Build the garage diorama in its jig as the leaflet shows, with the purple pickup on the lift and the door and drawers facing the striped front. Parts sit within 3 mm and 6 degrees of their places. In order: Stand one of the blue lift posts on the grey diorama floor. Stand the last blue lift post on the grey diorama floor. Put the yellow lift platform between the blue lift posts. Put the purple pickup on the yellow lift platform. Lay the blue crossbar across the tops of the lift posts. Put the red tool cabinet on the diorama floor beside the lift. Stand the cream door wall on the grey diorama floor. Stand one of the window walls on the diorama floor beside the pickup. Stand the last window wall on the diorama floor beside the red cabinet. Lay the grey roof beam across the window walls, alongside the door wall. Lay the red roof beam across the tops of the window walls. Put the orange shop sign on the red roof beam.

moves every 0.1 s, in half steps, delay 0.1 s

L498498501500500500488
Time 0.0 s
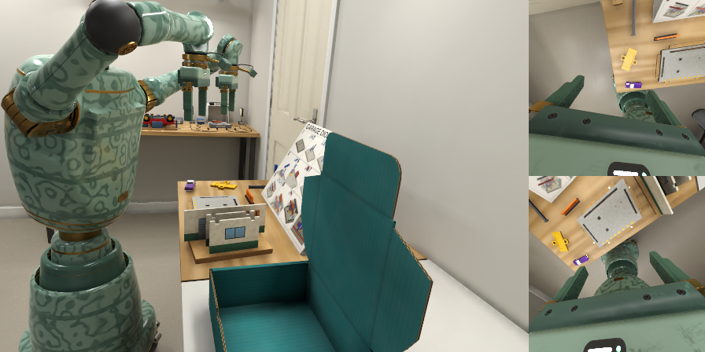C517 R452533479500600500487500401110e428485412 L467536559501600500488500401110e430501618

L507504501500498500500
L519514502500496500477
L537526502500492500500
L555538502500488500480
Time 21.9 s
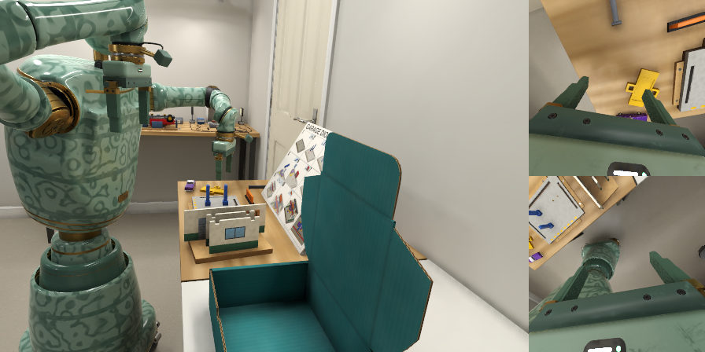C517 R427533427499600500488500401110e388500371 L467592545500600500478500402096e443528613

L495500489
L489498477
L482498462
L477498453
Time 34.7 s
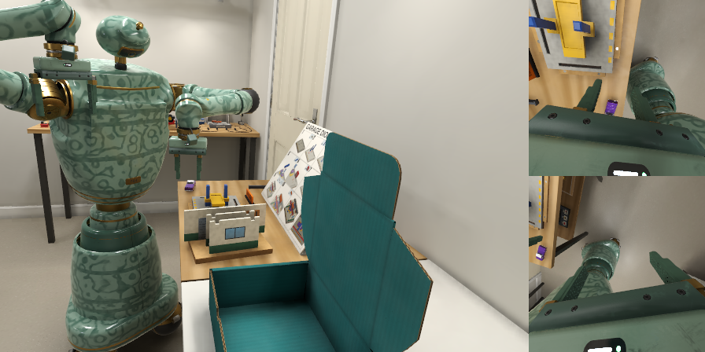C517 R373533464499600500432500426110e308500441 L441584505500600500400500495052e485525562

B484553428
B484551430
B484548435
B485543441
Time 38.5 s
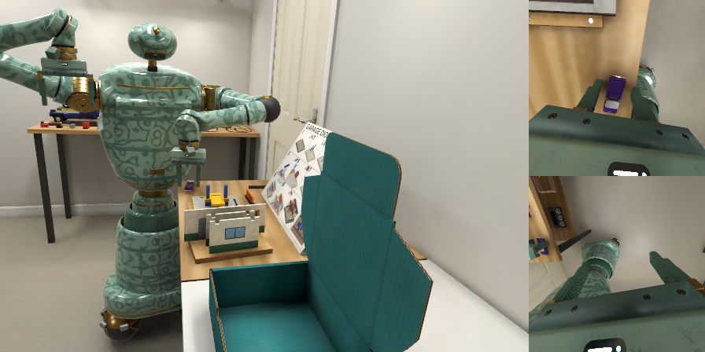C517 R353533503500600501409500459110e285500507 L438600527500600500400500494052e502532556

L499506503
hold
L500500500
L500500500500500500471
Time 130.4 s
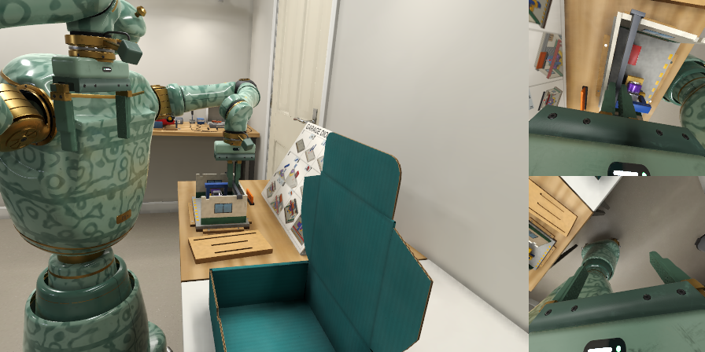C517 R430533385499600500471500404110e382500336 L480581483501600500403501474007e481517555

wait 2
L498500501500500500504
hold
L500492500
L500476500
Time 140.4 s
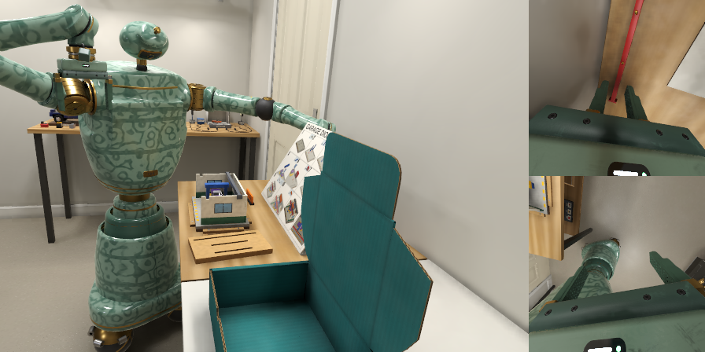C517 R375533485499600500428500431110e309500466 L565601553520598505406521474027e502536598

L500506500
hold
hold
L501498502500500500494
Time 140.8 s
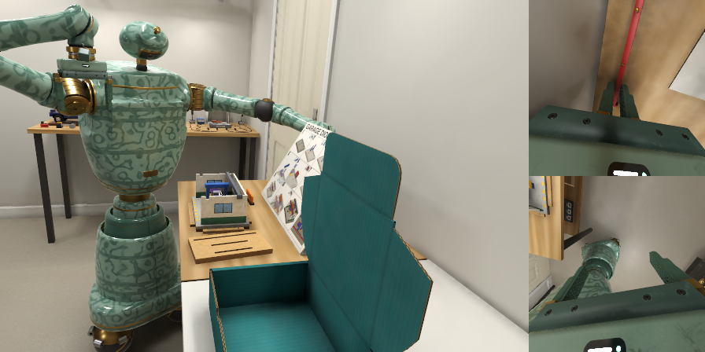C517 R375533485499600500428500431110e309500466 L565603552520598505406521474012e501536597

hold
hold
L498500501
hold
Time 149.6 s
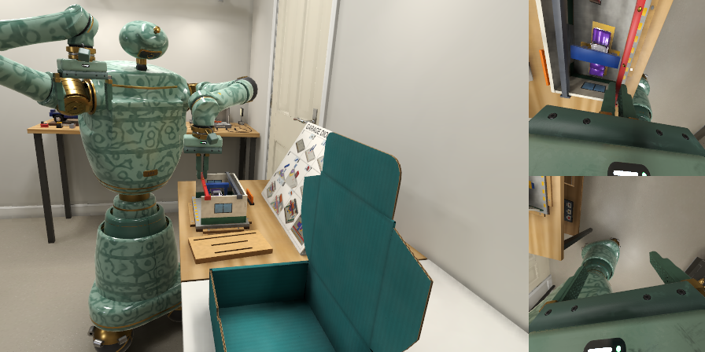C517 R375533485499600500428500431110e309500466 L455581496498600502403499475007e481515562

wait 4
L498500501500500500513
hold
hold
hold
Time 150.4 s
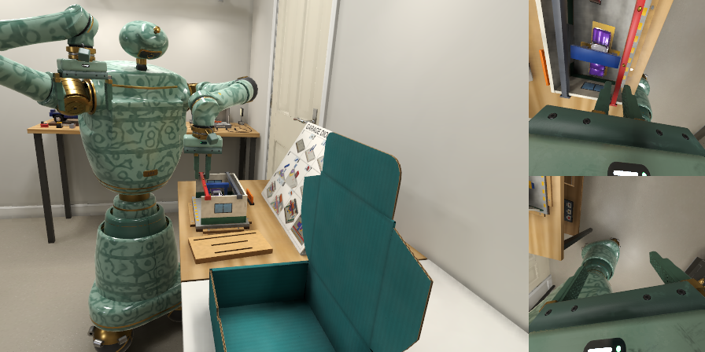C517 R375533485499600500428500431110e309500466 L455581496498600502403499474020e481515562

L500490500
L500476500
L506464504
L518460509
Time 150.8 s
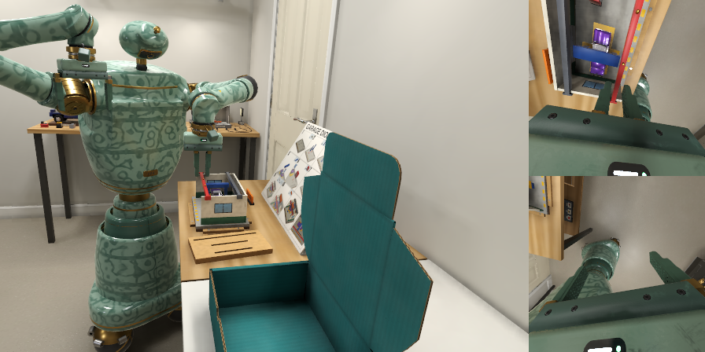C517 R375533485499600500428500431110e309500466 L455576497498600502403499474020e481513563

L538468519499500498500
L561482530
L580496537
L588502539
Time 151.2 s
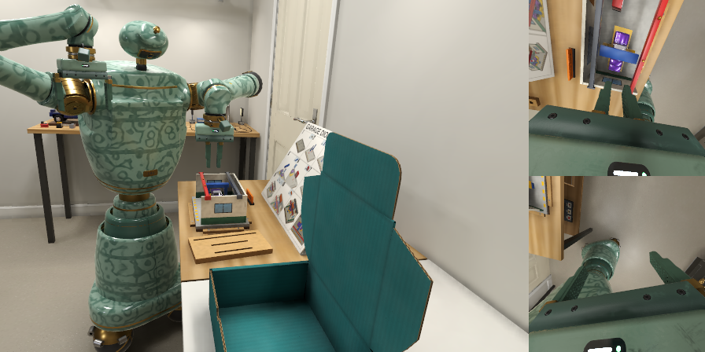C517 R375533485499600500428500431110e309500466 L468572502499600502403499475020e487511571

L586504540499498498510
L585504539
L577514534499500498500
L558532527
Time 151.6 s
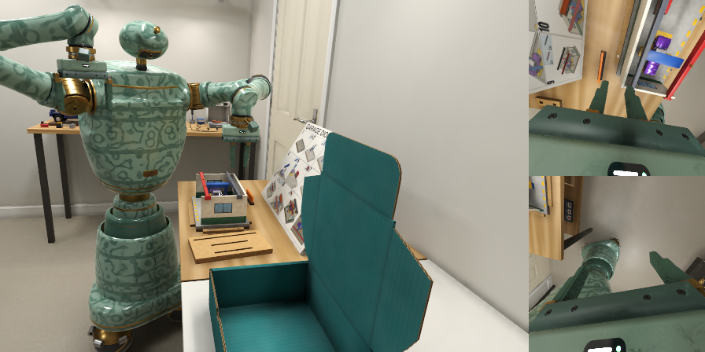C517 R375533485499600500428500431110e309500466 L486574510499600501403500474030e494514581

L537544517499500498500
L520544508
L506538504
L501528502
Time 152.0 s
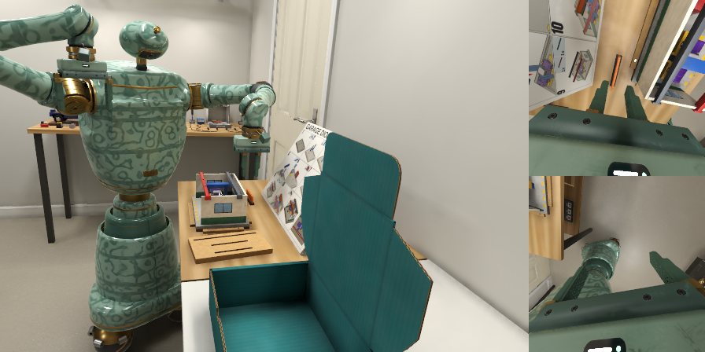C517 R375533485499600500428500431110e309500466 L492584513500600501403500474030e497520584

L500516500
L498506501
hold
hold
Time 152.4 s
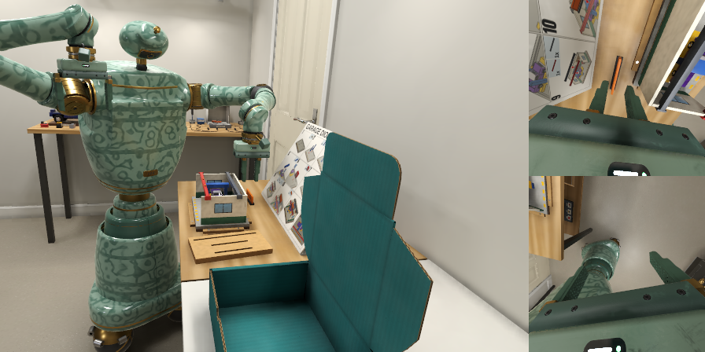C517 R375533485499600500428500431110e309500466 L492586513500600501403500474030e497522584

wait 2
L501512502
L504528503498500501500
L504542503
L500544500
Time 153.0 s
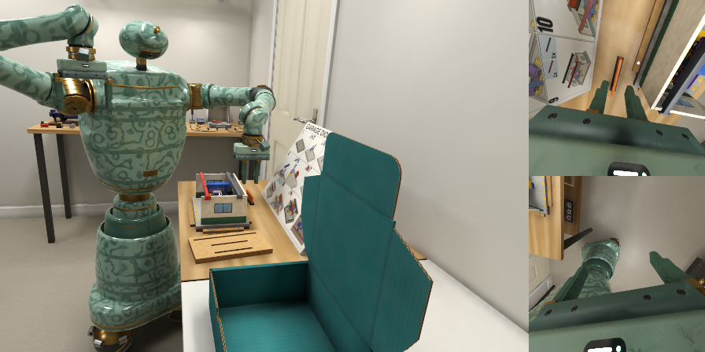C517 R375533485499600500428500431110e309500466 L492590513500600500404500474030e497525584

L498538501
L498530501
L500520500
L500514500
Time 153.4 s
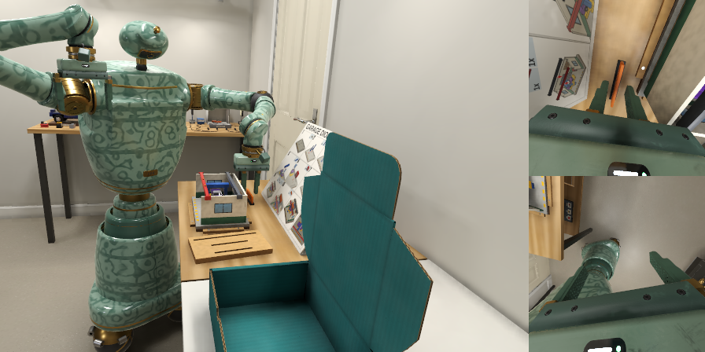C517 R375533485499600500428500431110e309500466 L492598513500600500404500474030e497529584

hold
hold
L498498501499500498470
hold
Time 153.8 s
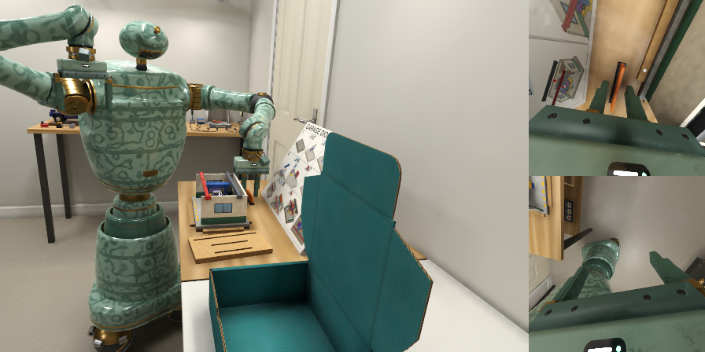C517 R375533485499600500428500431110e309500466 L492599513500600500404500474030e497530584

hold
hold
hold
hold
L501482502
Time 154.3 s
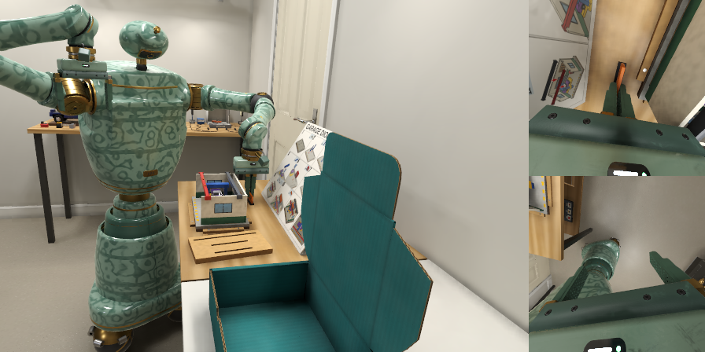C517 R375533485499600500428500431110e309500466 L492599513501600500404500474004e497530584

L501462502
L497434499
L493414495
L484406486
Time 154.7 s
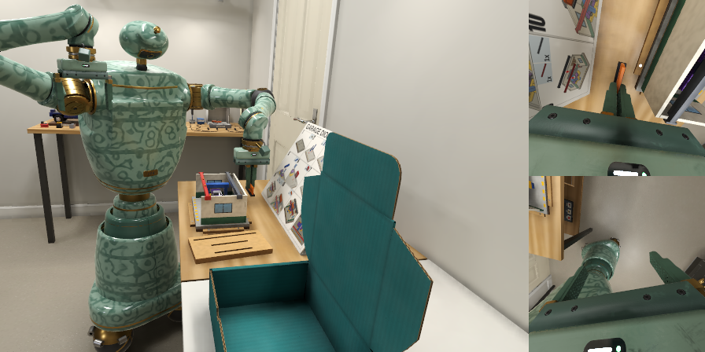C517 R375533485499600500428500431110e309500466 L492586513501600499404500474004e497522584

L474412475
L459432457e470452457
L445454442
L435466431
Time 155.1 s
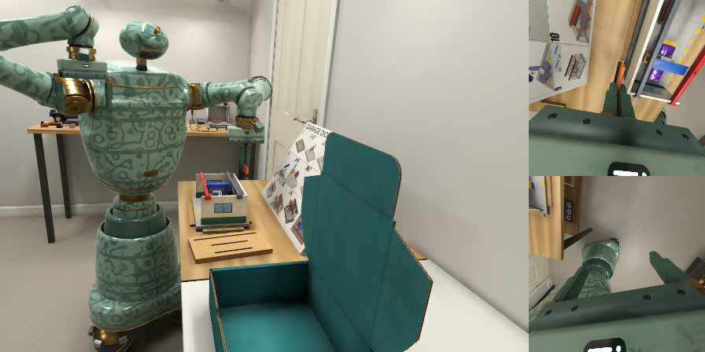C517 R375533485499600500428500431110e309500466 L483571504500600500403500474004e491513575

L432470429
L429474428
L432476429
L436480433500502500500
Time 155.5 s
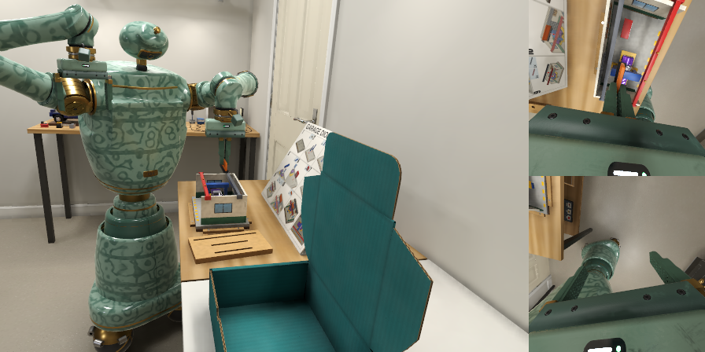C517 R375533485499600500428500431110e309500466 L470566490500600500403500474004e481511564

L445490442
L463510460
L481524480
L495526494
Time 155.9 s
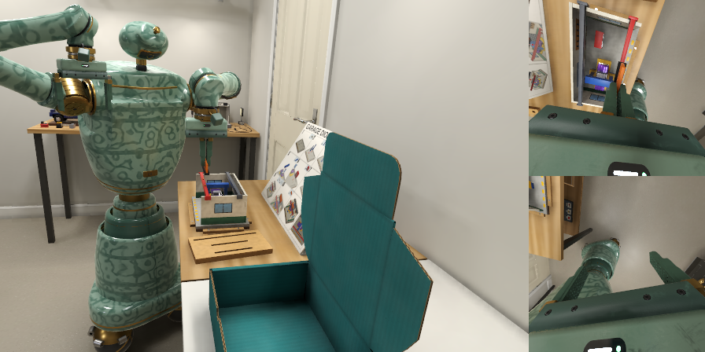C517 R375533485499600500428500431110e309500466 L460567479500600501403500475004e466514551

L497520499498500501500
L498514501
L501508502
L501504502
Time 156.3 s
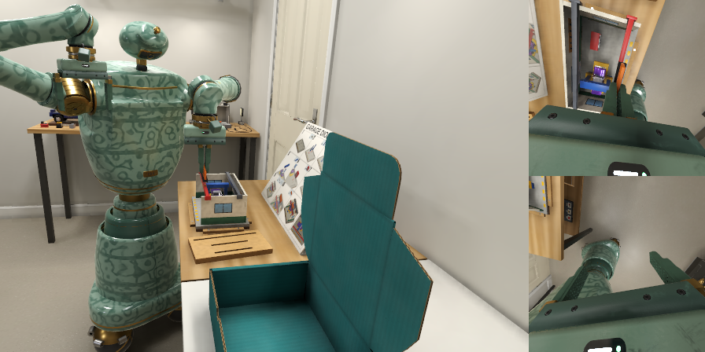C517 R375533485499600500428500431110e309500466 L459571479499600500403499475004e466515551

hold
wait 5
L501500502
L499504503498502501500
L500508504
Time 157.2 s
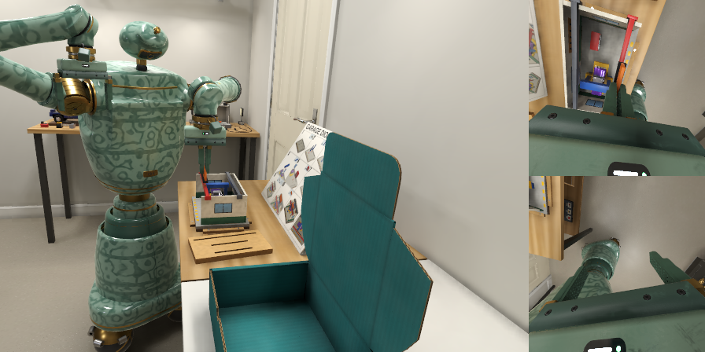C517 R375533485499600500428500431110e309500466 L459571479499600500403499475004e467516551

L501508502
L501508502
L498508501
L498508501
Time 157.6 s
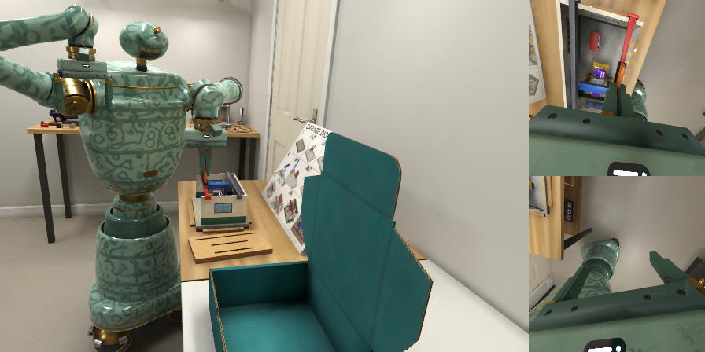C517 R375533485499600500428500431110e309500466 L460573479499600499403499475004e468517551

L498506501
L500504500
L501502502
hold
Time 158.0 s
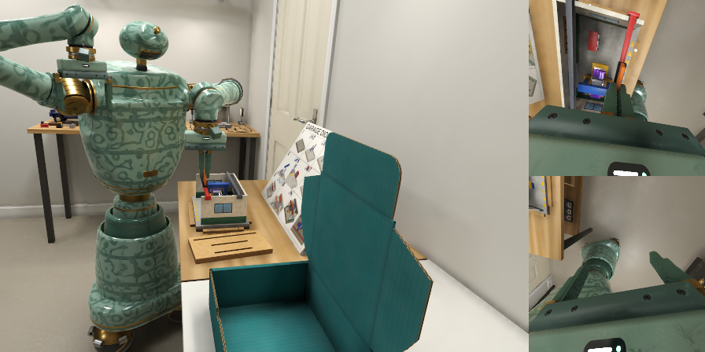C517 R375533485499600500428500431110e309500466 L459574479499600499403499475004e468518551

hold
hold
L500502500499500498514
hold
L500500500498500501500
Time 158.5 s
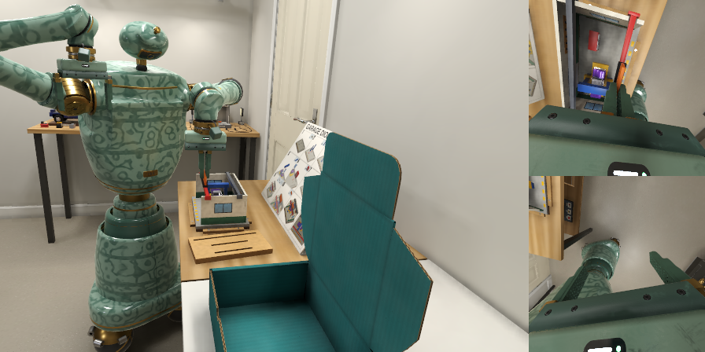C517 R375533485499600500428500431110e309500466 L459575479500600499403499475018e468518551

hold
L499488503
L498474501
L500454509
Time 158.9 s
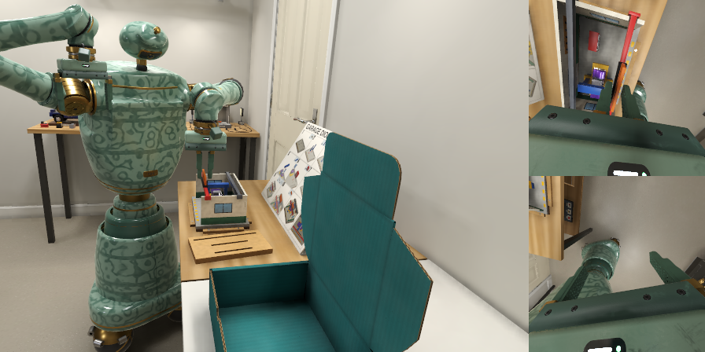C517 R375533485499600500428500431110e309500466 L460574479499600499403499475018e468517552

L499434525
L500422547e528440535
L502426568502500499500e539436552
L502428581e545436565
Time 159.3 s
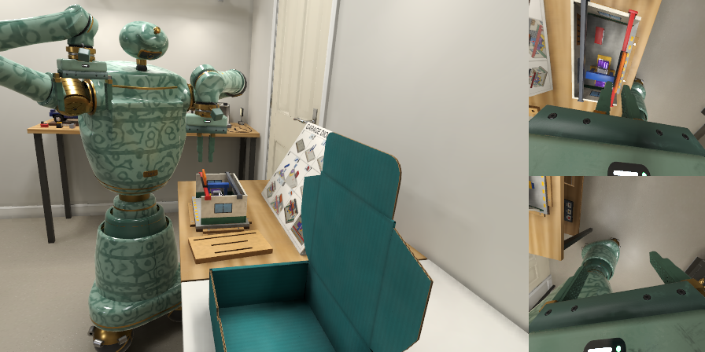C517 R375533485499600500428500431110e309500466 L459559486499600498403499476018e474505560

L503430583
L502432581501500502540
L499434580503498501540
L499448572503498501528
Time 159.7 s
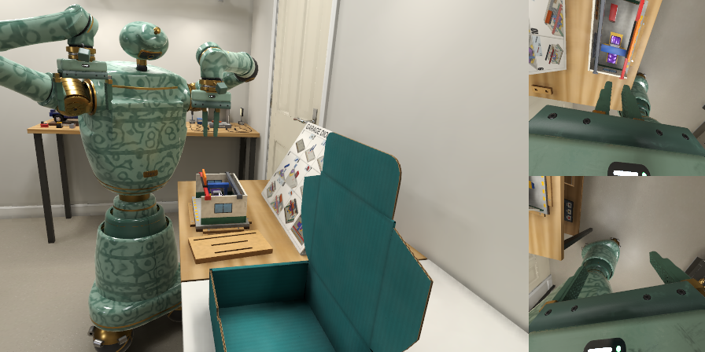C517 R375533485499600501428500431110e309500466 L460544503500600498403499476047e482493575

L501468557
L501488539
L502504521
L500512509
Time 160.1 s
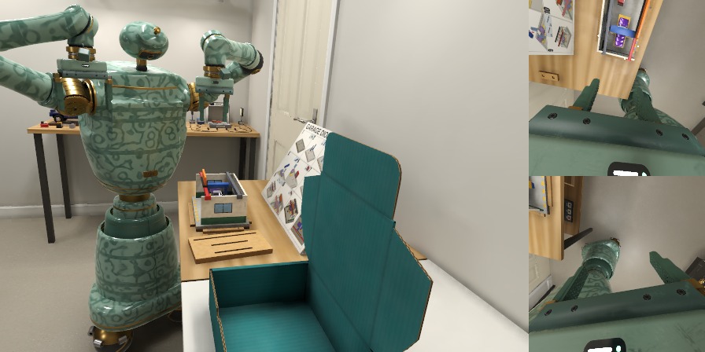C517 R375533485499600500428500431110e309500466 L460538514499600498403499475060e485490583

hold
hold
hold
hold
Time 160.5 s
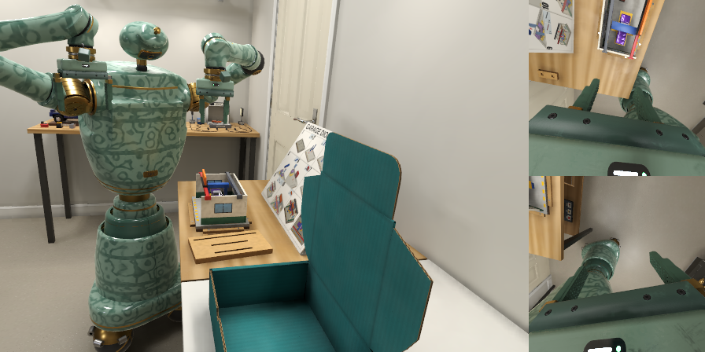C517 R375533485499600500428500431110e309500466 L460540514499600499403499475060e485490583

hold
hold
hold
hold
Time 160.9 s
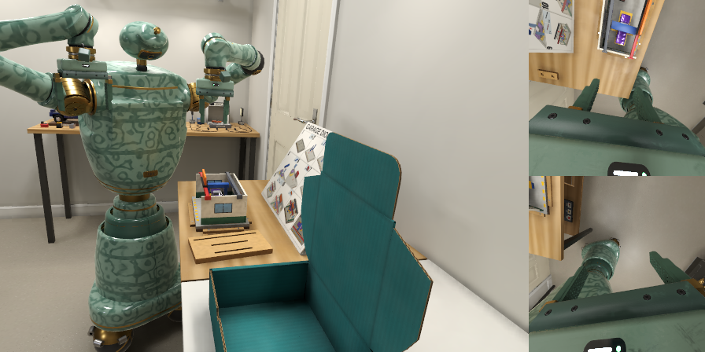C517 R375533485499600500428500431110e309500466 L460540514499600499403499475060e485490583

hold
hold
hold
hold
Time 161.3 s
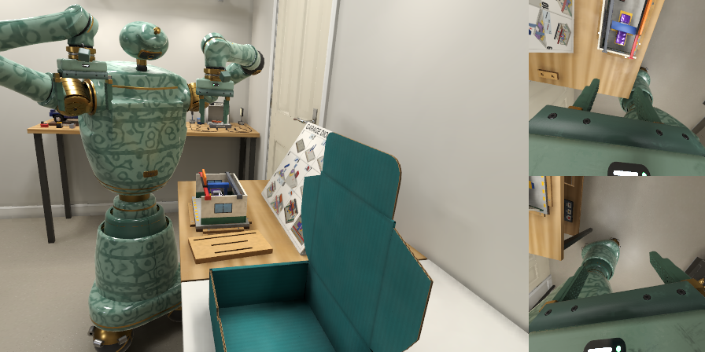C517 R375533485499600500428500431110e309500466 L460540514499600499403499475060e485490583

done
